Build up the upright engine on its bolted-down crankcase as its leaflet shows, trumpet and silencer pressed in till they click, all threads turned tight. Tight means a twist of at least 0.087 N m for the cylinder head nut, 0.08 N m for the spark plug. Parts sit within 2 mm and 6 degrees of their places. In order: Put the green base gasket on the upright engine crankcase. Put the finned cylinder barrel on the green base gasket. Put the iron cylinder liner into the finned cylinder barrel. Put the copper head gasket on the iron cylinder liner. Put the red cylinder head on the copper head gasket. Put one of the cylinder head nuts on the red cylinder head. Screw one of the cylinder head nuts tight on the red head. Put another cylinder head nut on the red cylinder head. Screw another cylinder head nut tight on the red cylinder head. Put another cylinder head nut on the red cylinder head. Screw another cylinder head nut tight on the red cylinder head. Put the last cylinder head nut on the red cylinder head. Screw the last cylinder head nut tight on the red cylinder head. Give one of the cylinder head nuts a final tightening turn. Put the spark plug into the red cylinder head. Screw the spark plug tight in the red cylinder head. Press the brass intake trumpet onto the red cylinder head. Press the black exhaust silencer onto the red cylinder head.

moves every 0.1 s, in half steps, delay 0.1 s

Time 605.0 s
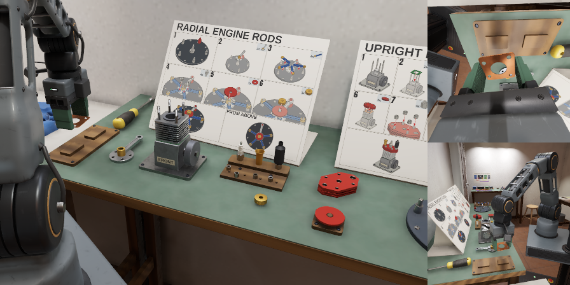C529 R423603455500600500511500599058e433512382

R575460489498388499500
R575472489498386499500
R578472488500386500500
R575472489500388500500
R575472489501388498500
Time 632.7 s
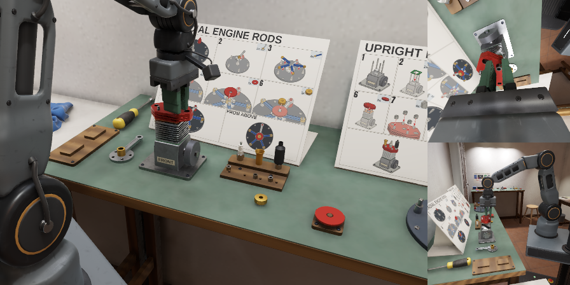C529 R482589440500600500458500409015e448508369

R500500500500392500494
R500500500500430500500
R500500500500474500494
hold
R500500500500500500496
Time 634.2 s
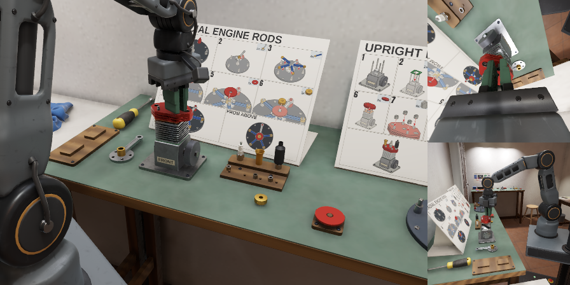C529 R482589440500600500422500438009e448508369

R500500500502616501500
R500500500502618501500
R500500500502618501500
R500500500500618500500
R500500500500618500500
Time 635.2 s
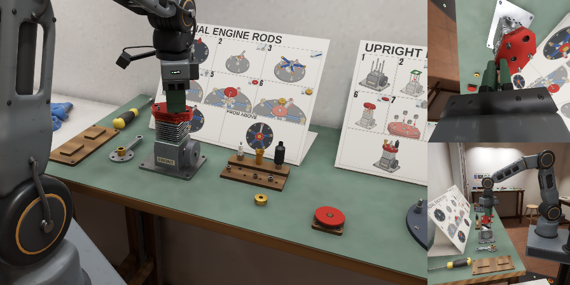C529 R482589440501600500494500600009e448508369

R500500500500616500500
R500500500500618500500
R500500500501618498500
R500500500501616498500
R500500500503618499500
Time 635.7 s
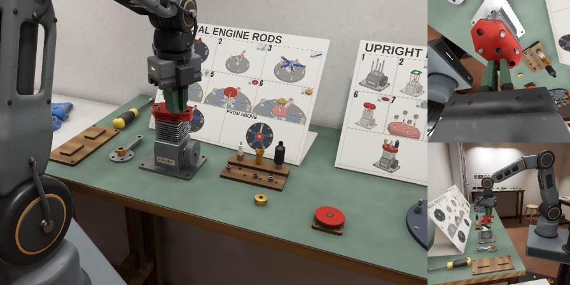C529 R482589440500600499586500551009e448508369

R500500500503610499500
R500500500500568500500
R500500500500524500500
R500498500500504500500
hold
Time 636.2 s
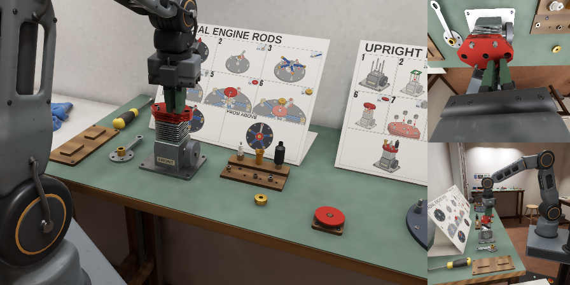C529 R482589440500600499598500480009e448508369

R500500500500500500510
R500500500500500500507
hold
hold
hold
hold
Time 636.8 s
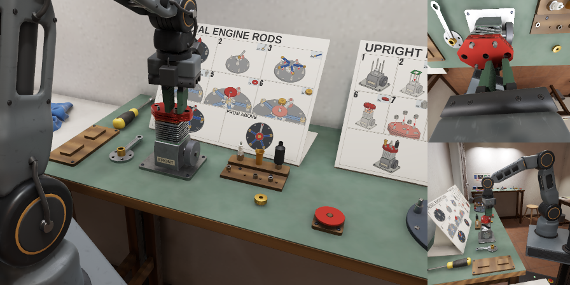C529 R482589440500600499598500480016e448508369

R500498500500492500500
R500498500500452500500
R500500500500408500500
R500500500500386500500
R500500500498384499500
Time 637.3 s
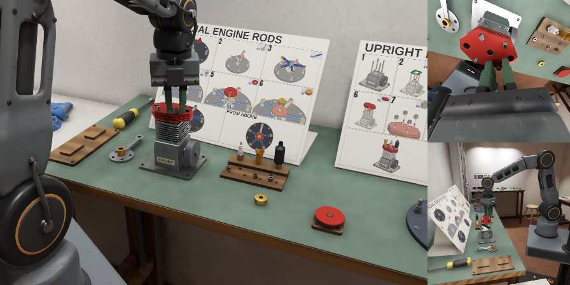C529 R482589440500600499594500535016e448508369

R500500500498382499500
R500500500500382500500
R500500500500382500500
R500500500500382500500
R500500500497382501500
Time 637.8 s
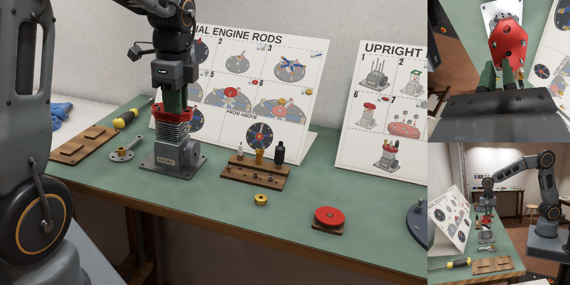C529 R482589440501600500512500599016e448508369

R503500499497382501500
R502500501500384500500
R500500500500384500500
R498500499500382500500
R500500500500382500500
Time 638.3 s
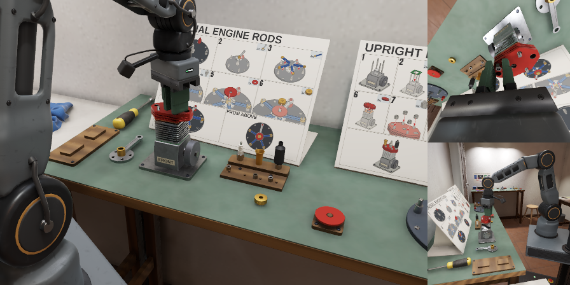C529 R482589440501600500424500565016e448508369

R500500500498384499500
R500500500498382499500
R500500500500382500500
R500500500500384500500
R500500500498382499500
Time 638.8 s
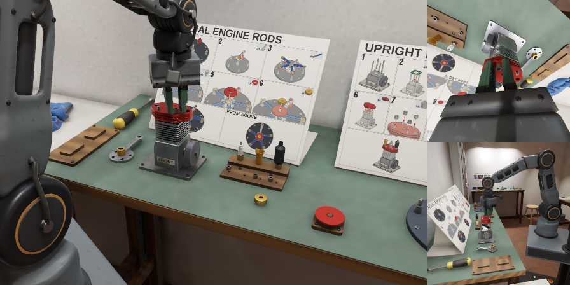C529 R482589440500600501407500463016e448508368

R500500500498382499500
R500498500500382500500
R500498500500382500500
R500500500500384500500
R500500500498392499493
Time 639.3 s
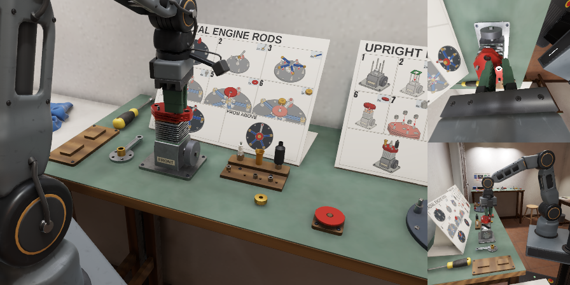C529 R482589440500600500490500401016e448508369

R500500500498430499500
R500500500500474500500
hold
R500500500500500500496
hold
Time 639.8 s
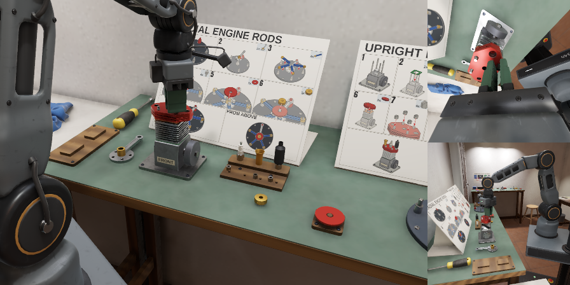C529 R482589440500600500532500405010e448508369

R500500500500510500497
R500500500500550500497
R500500500502592501497
R500500500502614501497
R500500500500616500497
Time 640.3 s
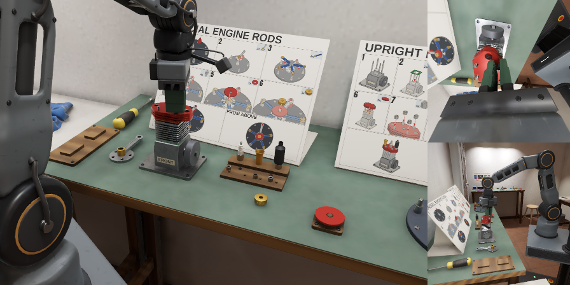C529 R482589440500600500486500401009e448508369

R500500500500616500497
R500500500500618500497
R500500500500618500497
R500500500502618501497
R500500500502618501497
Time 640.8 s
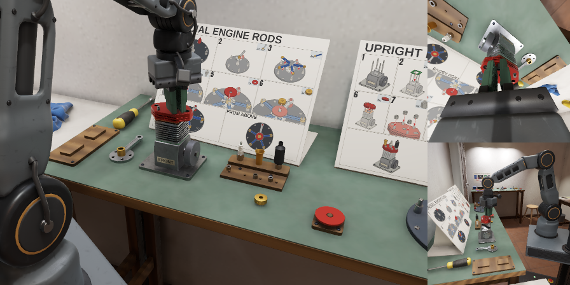C529 R482589440500600500403500477009e448508369

R500500500500616500500
R500500500500618500500
R500500500500618500500
R500500500500618500500
R500500500500618500497
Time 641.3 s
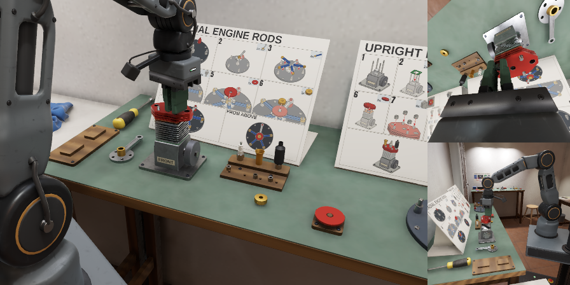C529 R482589440501600500435500576009e448508369

R500500500501618498497
R500500500501616498497
R500500500502616501500
R500500500502618501500
R500500500500618500500
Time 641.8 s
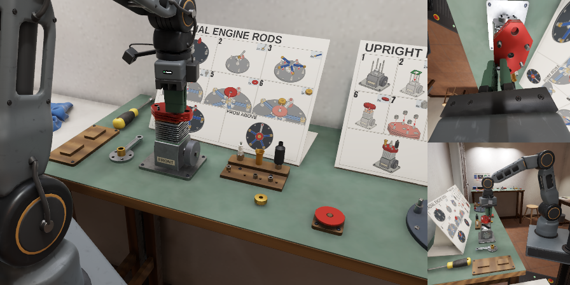C529 R482589440500600499526500597009e448508369

R500500500500618500500
R500500500501618498497
R500500500501618498497
R500500500502616501500
R500500500502610501497
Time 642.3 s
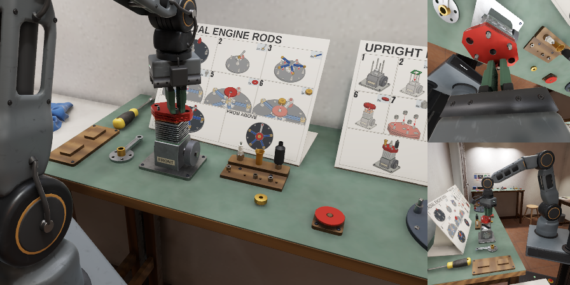C529 R482589440500600499599500510009e448508369

R500500500501570498500
R500500500500524500497
R500500500500504500500
hold
hold
R500500500500498500510
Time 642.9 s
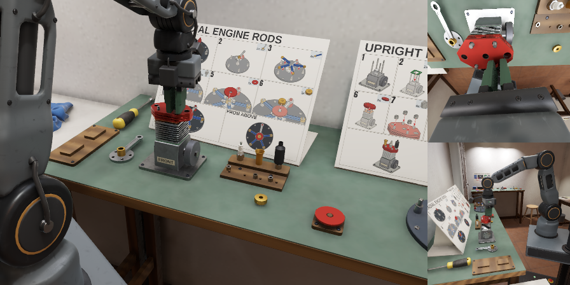C529 R482589440500600499598500479009e448508369

R500500500500498500506
hold
hold
R500500500500492500500
R500500500500452500500
